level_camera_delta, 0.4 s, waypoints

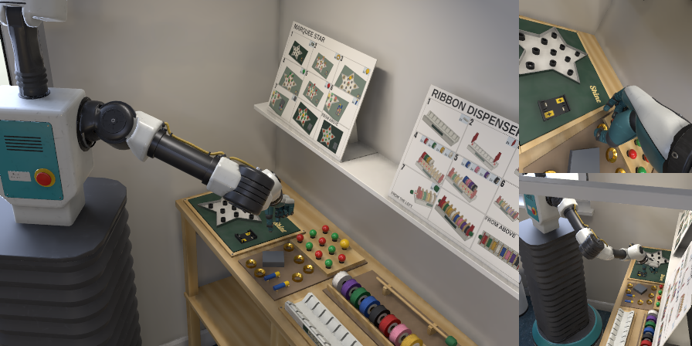R 62 1066 1574, 0 100 -1, 41 1 91, 25, tips 15 19 125, 15 75 126, 6 43 74, -10 40 66, -21 39 60. Base. Camera 1160, 1 49 87, 100 -1 0

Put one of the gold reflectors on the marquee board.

R539529486500445500501t500500500i500500500m500500499r500500500l500500500 B500500500
